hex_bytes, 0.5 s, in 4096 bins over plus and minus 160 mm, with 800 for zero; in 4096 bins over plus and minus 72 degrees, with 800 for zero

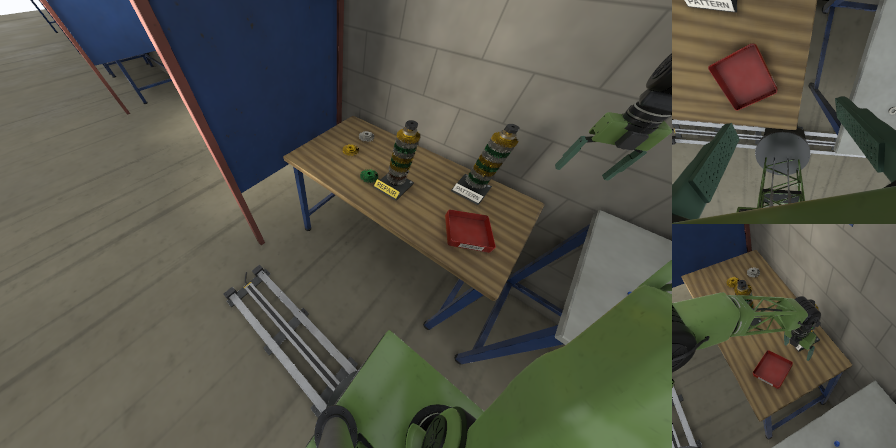R 688 410 490, 0 100 0, 92 0 -38, 104. Base. Camera 801, 0 81 59, 100 0 0

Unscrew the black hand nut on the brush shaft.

800800800800800800000820ECA80D
